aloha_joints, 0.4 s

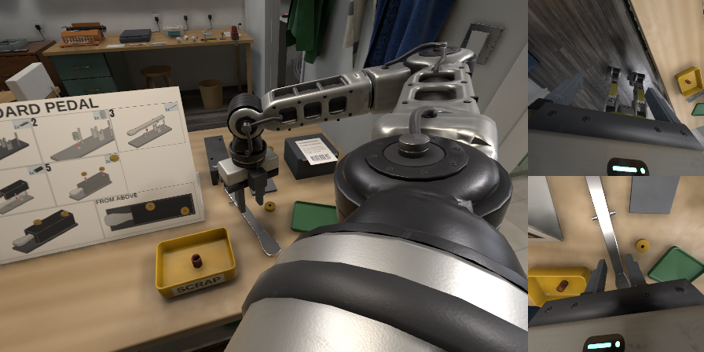R joints 75 96 -88 127 -97 79 -118, 291 -390 56, 1 -1 -100, -51 -86 0, 34. L joints 132 43 -102 107 -56 98 -117, 367 168 315, 0 0 -100, 0 -100 0, 110. Torso joints 386. Base. Head -61 40. Camera 81 -74 449, 37 -67 -64, -87 -49 0
[2.305, 0.757, -1.776, 1.866, -0.978, 1.716, -2.043, 1.00, 1.312, 1.676, -1.541, 2.218, -1.698, 1.371, -2.055, 0.31, 0.386, 0.000, 0.000, 0.000, -1.064, 0.697]

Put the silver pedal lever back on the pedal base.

[2.305, 0.757, -1.776, 1.867, -0.978, 1.716, -2.042, 1.00, 1.308, 1.673, -1.540, 2.231, -1.691, 1.370, -2.049, 0.31, 0.386, 0.000, 0.000, 0.000, -1.063, 0.697]
